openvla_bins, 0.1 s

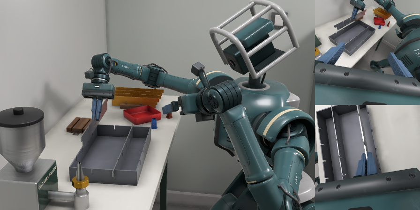R -221 43 1594, -7 97 -25, -99 -5 11, 2. L 78 9 1204, -36 14 92, 92 -8 37, 110. Base. Camera 713, 1 -94 -34

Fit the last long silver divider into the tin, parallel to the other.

135 135 117 129 127 128 1 128 128 128 128 128 128 255 128 128 128
